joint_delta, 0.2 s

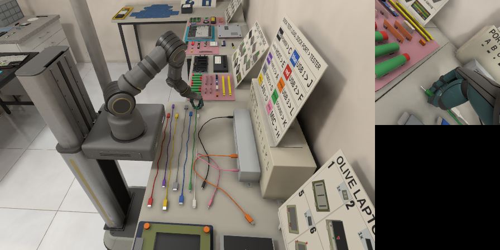R joints -27 52 39 116 74 -56 -37, 315 336 12, 0 5 -100, 100 2 0, 5, tips 12 29 104, 20 46 105, 5 47 105. Torso joints 585. Base. Camera 394 -649 776, -10 73 -67, 99 9 -5

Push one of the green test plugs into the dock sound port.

R499502498499499499501495t502520492i498490496m500492496 B500500500
